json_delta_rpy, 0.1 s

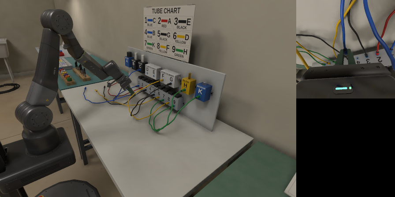R 617 47 954, 52 -22 -83, 38 92 0, 11. Base. Camera 106 -821 1422, 53 72 -45, 81 -59 1

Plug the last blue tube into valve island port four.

{"arm": {"position": {"x": 19.9, "y": 1.1, "z": -2.5}, "rotation": {"roll": 0.0, "pitch": -0.2, "yaw": 3.9}, "grip": 0.00}}
